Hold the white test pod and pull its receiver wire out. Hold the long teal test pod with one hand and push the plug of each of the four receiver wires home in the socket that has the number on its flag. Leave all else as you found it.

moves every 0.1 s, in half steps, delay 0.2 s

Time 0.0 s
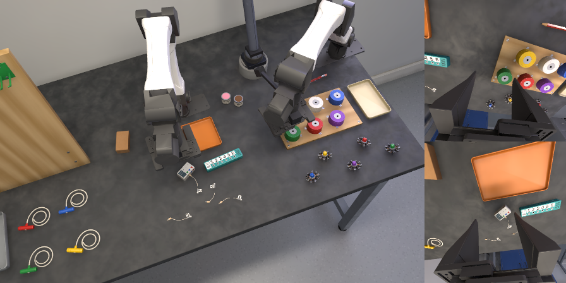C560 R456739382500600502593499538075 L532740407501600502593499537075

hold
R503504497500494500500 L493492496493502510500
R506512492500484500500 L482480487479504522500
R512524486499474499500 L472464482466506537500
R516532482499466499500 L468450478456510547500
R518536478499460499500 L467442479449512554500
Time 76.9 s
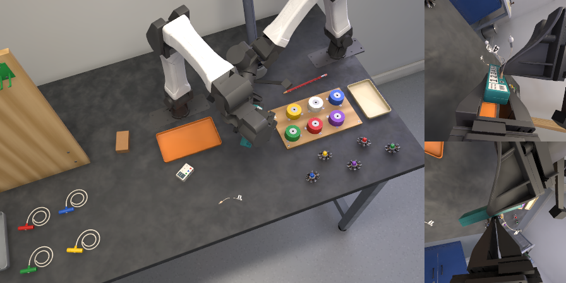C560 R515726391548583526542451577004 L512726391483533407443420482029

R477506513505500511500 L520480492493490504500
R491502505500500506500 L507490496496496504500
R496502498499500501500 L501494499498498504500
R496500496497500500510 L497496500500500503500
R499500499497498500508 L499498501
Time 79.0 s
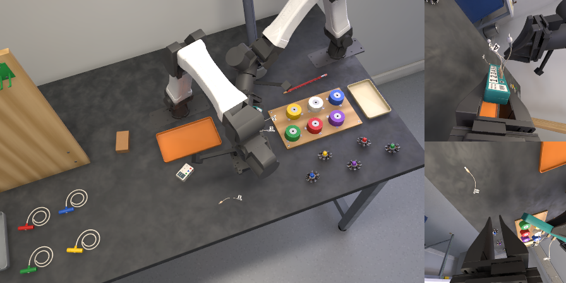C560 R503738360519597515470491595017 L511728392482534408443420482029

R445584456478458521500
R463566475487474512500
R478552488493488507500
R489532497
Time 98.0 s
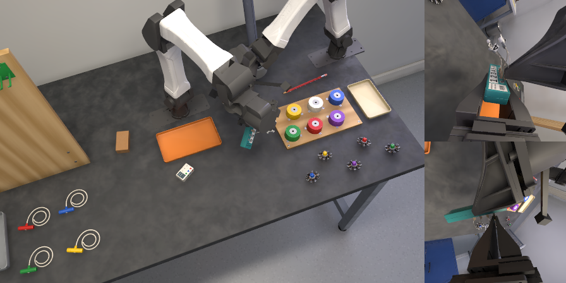C560 R518726397552581526533453582003 L512730393483537409441422480029

L506456489487494512500
R482508519510500510500 L510454488487492512500
R478510523512498513500 L516452488488490511500
R468512533515498519500 L529452484487484509500
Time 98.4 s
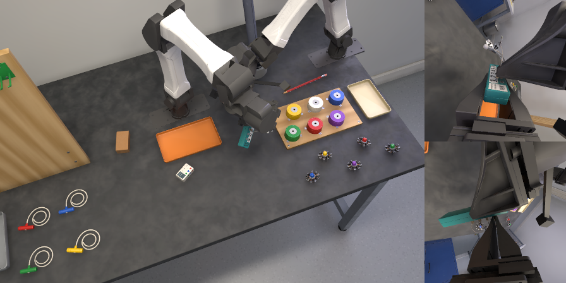C560 R519726397552581526533452582003 L510728392480534408443420482029

R453514541519500526500 L543448479484478509500
R436514552524500535500 L560442474481470509500
R420514564530500543500 L577436469480462508500
R407516576535498552500 L590428465478456509500
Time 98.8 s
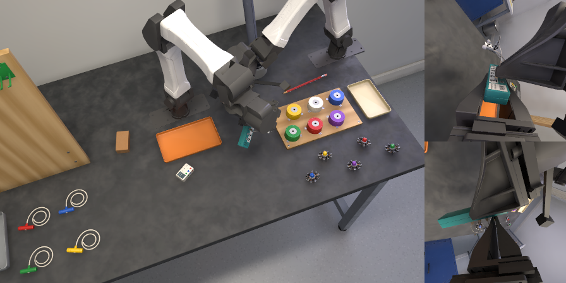C560 R519726397552581527533452581003 L511728392481534408443420482029

R393516584539500556500 L603424461476450509500
R391514586541500558500 L605422462474450508500
L605420462
R391514588
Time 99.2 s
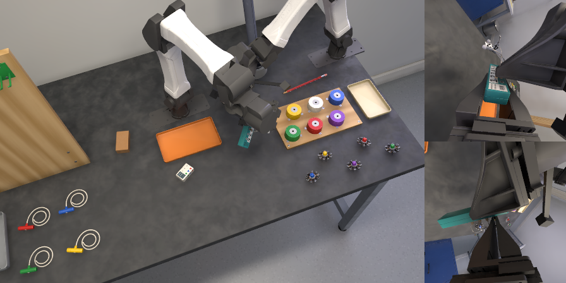C560 R518726397551582527533452581003 L511728392482534408444419481029

hold
L605422462474450508500
R393516584 L602422462474452508500
R409516572535500549500 L587432467479458506500
R427514560528500539500 L570442473481466504500
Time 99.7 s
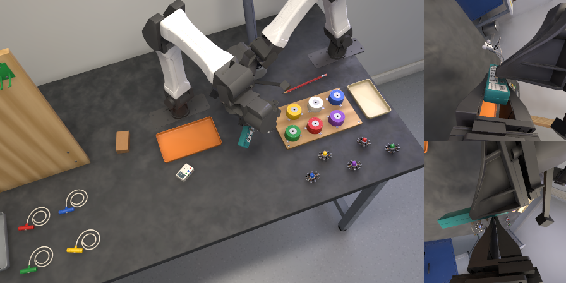C560 R518726397551582527533452581003 L511728392482534408444419481029

R446512545520500530500 L554456479486474502500
R464508531513500520500 L536468486490482501500
R480504513507500510500 L520480492494490500500
R496500501500500503500 L507490499497496500500
R506494497500500503500 L506492500497496500500
R510490490
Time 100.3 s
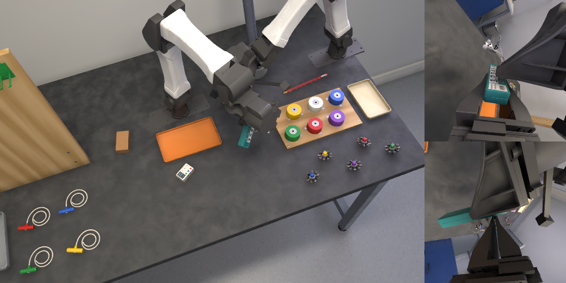C560 R519726397553581526532452582003 L510728392481535408443420482029

R509490492 L507490499497496500500
hold
hold
hold
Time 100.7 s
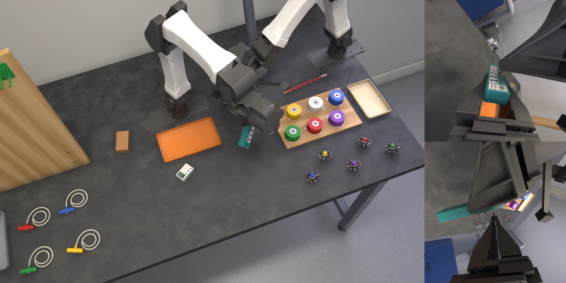C560 R521724395552581527533452582003 L510728393480535408443420482029

hold
hold
hold
hold
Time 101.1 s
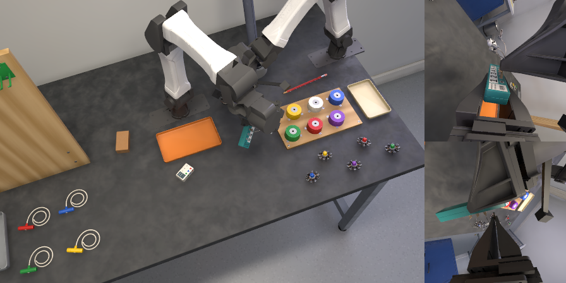C560 R521724395552581527533452582003 L510729393480535408443420482029

hold
R493500501496500498500
R489500502492500494500
R484500507488498493500
R483498505489500494500
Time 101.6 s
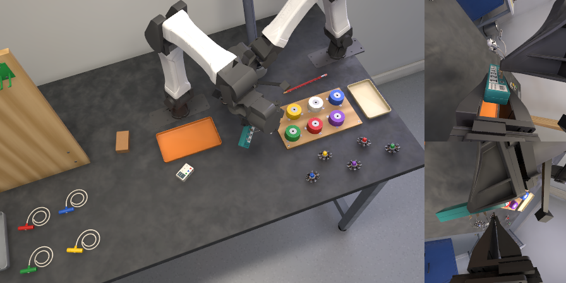C560 R521724395553581526533452582003 L510729393480535408443420482029

R487498501493500496500
hold
hold
R497502506
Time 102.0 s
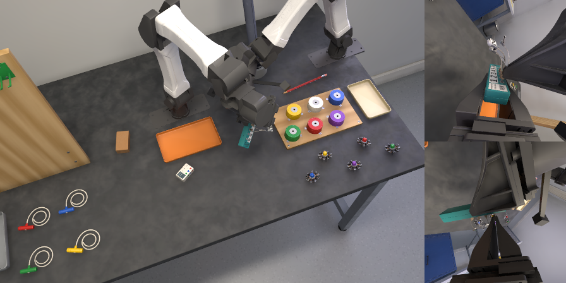C560 R518724396556580522530456585003 L510729393480535408443420482029

hold
hold
hold
hold
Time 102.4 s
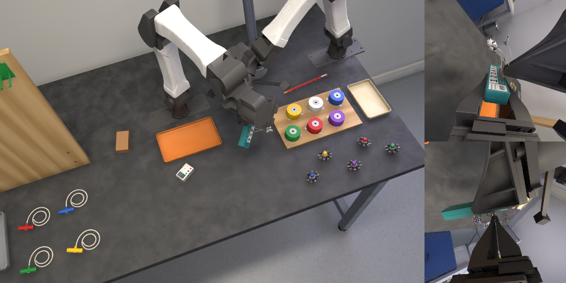C560 R518724395556580521530457585003 L510729393480535408443420482029

hold
R495504510500498503500
R494504514500496506500
R494504514
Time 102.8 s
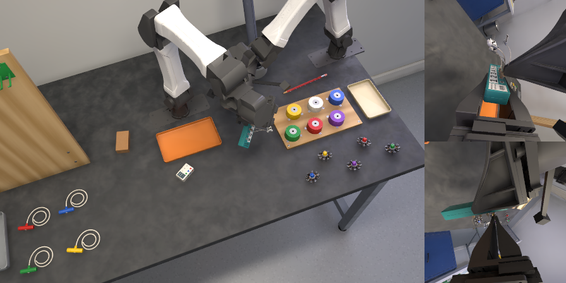C560 R518724395556580521530457585003 L510729393480535408443420482029

hold
hold
hold
R495504510504500504500
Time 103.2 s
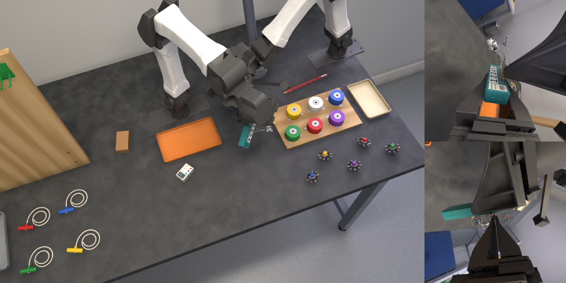C560 R518724396555581520529458586003 L510729393480536409443420481029

R494506511505500506500
L507488496
R494506511507498504500
hold
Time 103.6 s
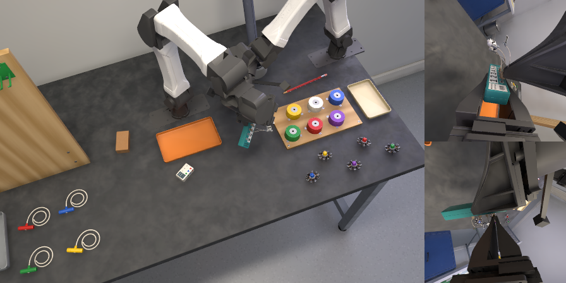C560 R518724397555581520530459586003 L510729393480536409443420481029

hold
R490508515508500509500 L509486495
R484512518510500510500 L513484493494494503500
R479512522512500513500 L517478489493490504500
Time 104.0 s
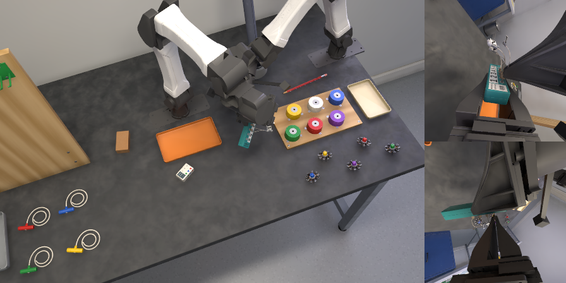C560 R518724397555581521529458586003 L510729393481536409442420481029

R474512525514500515500 L523474487491488503500
R474510525 L523472487490486504500
hold
R477510525
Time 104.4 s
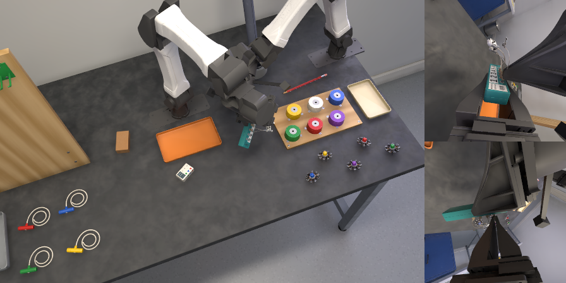C560 R517725397554582522530458585003 L511729393481536409442420481029

R475510523512500513500
R475510526
R472512529516498518500 L526470484
R469512529519500520500 L529468484490484504500
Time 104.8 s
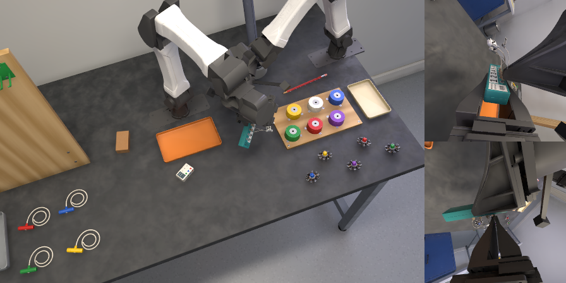C560 R517725397554582522530458585003 L510729393481535408443420481029

R468512533522498523500 L532466481
R462512536523498525500 L536462480489482505500
R452514542525498529500 L545456477486478505500
R443516553527500532500 L553448475483472508500
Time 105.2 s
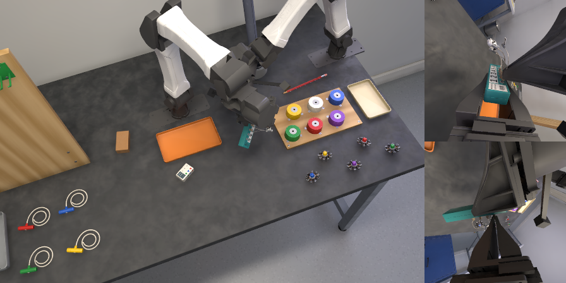C560 R517725397551582524531456584003 L511729393481536409442421481029

R429516564531500539500 L565440470480466508500
R413516576537500545500 L578432466477460511500
R400516586541500552500 L589424460474456510500
R389514598546498558500 L599418459473452512500
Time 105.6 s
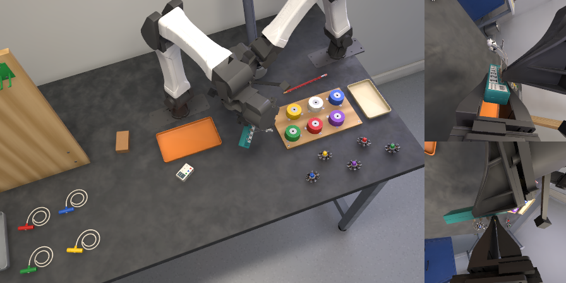C560 R517726398549583526532455584003 L511729392482535408442421481029

R386514598548498560500 L600416458473450512500
hold
hold
R392512596543492558500
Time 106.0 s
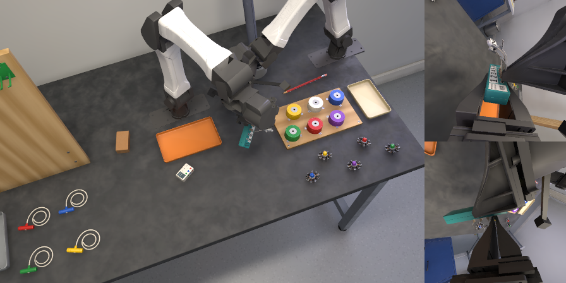C560 R516726398549583526532455584003 L512729392483536408442421480029

R395512590541488558500
R404512579539490559500 L596418459473452512500
R411512572542498559500 L593418459473454512500
R406510578545506559500 L598416458471452513500
R400510583545512557500 L600412458471450513500
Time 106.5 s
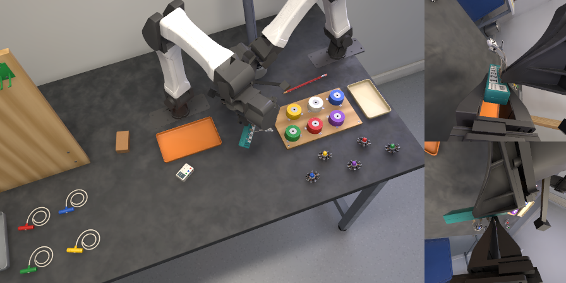C560 R516726398546584528529456585003 L511729392483536408442421480029

R397510586541506552500 L600412458
R397510589538496552500
R397510589536494554500
hold
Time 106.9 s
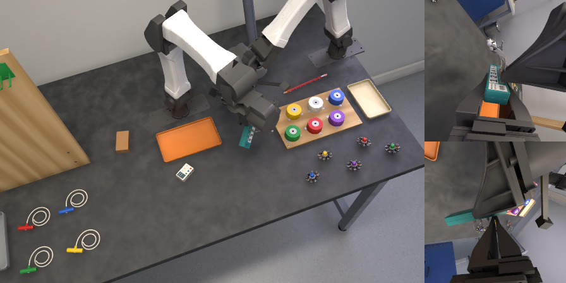C560 R517726398546584529534453582003 L512729392483536408442421480029

hold
hold
R410508576535498546500 L583422463476458512500
R424508565528498539500 L566434468480466511500
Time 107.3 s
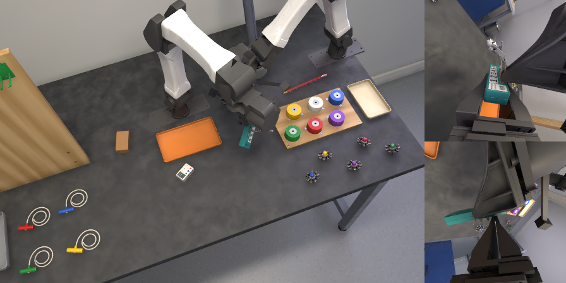C560 R517726398547584528532454583003 L511730392482536408442421480029

R442508552523498530500 L550444475481474509500
R461506537515500522500 L536456480486482508500
R477504522509500513500 L522466485490488507500
R490502510503500506500 L509476492494494505500
R496500507501498501500 L506480495494496505500
R498500504501498501510 L503482494496496504500
R498500504501500501508 L503484494
L504484496
hold
R497496503 L504488493497498503500
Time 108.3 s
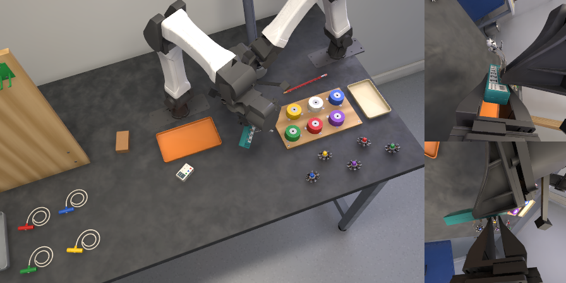C560 R517726397548583528531454583011 L510729393481536408442421481029

R493484496500500500500 L503488494
R490468490500502500500
R486454483507514499500
R484448480518530499500 L504486499497498506500
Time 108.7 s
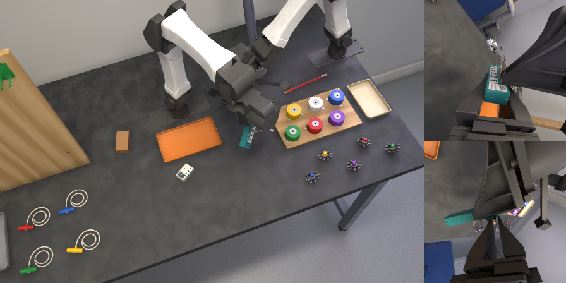C560 R517725397547583528531454583011 L511729393481535408442421481029

R485446481530544500500 L518474505501496521500
R488444481535554497540 L538462511504492540500
R492438480540558493540 L552452520508490558500
R494432476540560487540 L560452526511488567500
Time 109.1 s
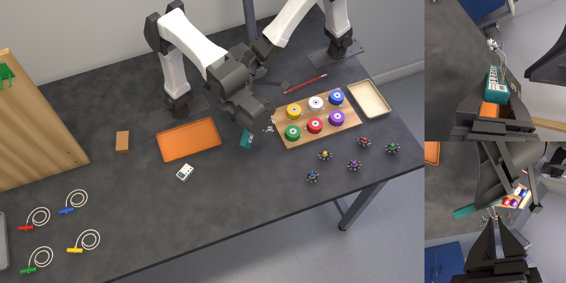C560 R514716394552581527544447572011 L512728393481535408445419480029

R493420469538556476533 L564460533515488571500
R490414460531550466500 L562470537516490570500
R486406459518540455500 L557478540516490570500
R487408463507528452500 L550484538516488570500
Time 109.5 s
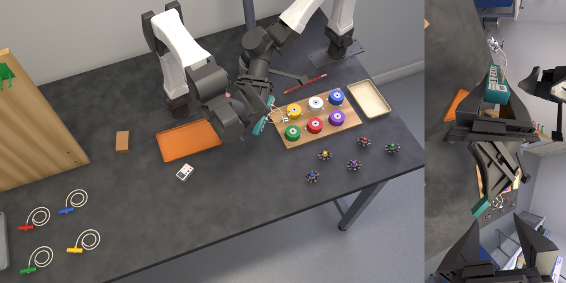C560 R513704389568569524560429537075 L522721397473533409482406471029

R504436477501514460500 L540488534516486573500
R524472491499502476500 L533490527516486573500
R538500503502494490500 L526492525515486571500
R543512511503492497500 L520490525515486571500
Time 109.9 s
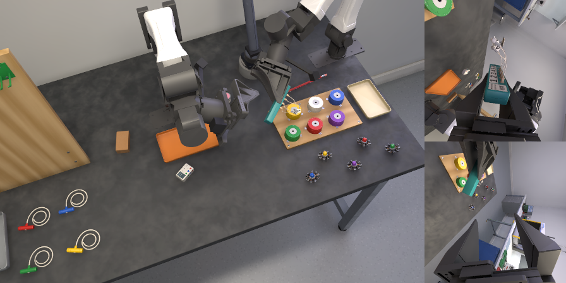C560 R511689383588546514543412519075 L531718404466529411527412461029

R534512512503492500500 L512488524516486573500
L508486520515488574500
L501482516513486575500
L494478508512484574500
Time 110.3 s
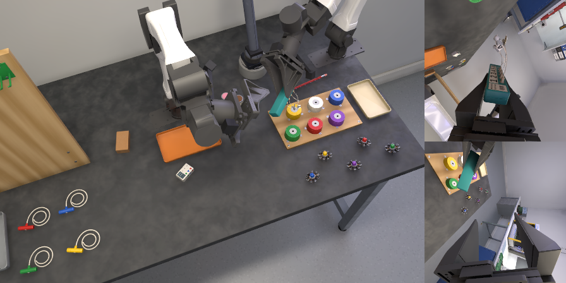C560 R518690383589542518539410520075 L535718409462524411565438456029

L489474502512486574500
L489472500510486572500
L489468500512486574500
L486462500510486575500
